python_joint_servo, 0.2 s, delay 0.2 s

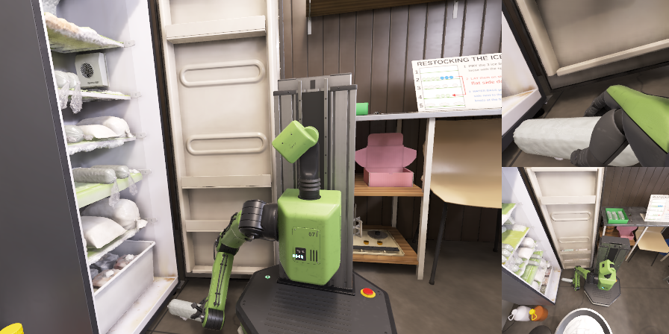R joints -49 36 103 -111 -147, -37 -500 58, -12 -77 -63, -99 6 12, 42, tips 15 17 124, 21 74 125, 4 74 125, -12 72 122. Torso joints 12. Base. Camera 840 102 882, -92 -33 -19, -33 94 -5
arm.servo_j([-0.853, 0.623, 1.799, -1.929, -2.559])
arm.gripper.move(0.042)
arm.move_thumb(0.015, 0.017, 0.124)
arm.move_index(0.021, 0.074, 0.125)
arm.move_middle(0.004, 0.074, 0.125)
arm.move_ring(-0.012, 0.072, 0.122)
torso.move(0.012)
base.move(0.000, 0.000, 0.000)

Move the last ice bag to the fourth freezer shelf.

arm.servo_j([-0.855, 0.624, 1.804, -1.953, -2.543])
arm.gripper.move(0.027)
arm.move_thumb(0.018, 0.054, 0.112)
arm.move_index(0.021, 0.053, 0.120)
arm.move_middle(0.005, 0.061, 0.122)
arm.move_ring(-0.012, 0.067, 0.121)
